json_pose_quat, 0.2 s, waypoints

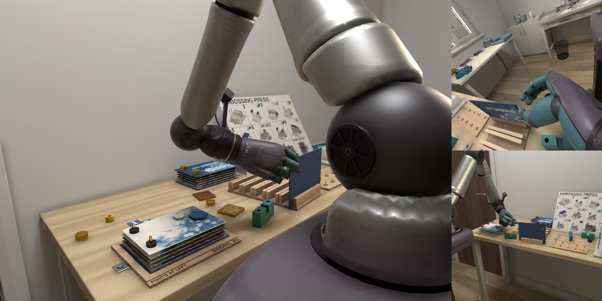R 341 -240 126, 7 -86 -50, -100 -8 0, 13, tips 15 33 124, 23 61 125, 6 60 125, -10 40 66, -22 39 59. Base. Camera -23 296 298, 71 -67 -21, -69 -72 -3
{"arm": {"position": [0.341, -0.240, 0.126], "rotation": [0.339, 0.637, -0.587, 0.368], "gripper": 0.013, "thumb": [0.015, 0.033, 0.124], "index": [0.023, 0.061, 0.125], "middle": [0.006, 0.060, 0.125], "ring": [-0.010, 0.040, 0.066], "little": [-0.022, 0.039, 0.059]}, "base": [0.000, 0.000, 0.000]}

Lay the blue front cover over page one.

{"arm": {"position": [0.341, -0.241, 0.125], "rotation": [0.339, 0.636, -0.587, 0.369], "ring": [-0.010, 0.040, 0.067], "little": [-0.021, 0.039, 0.059]}}
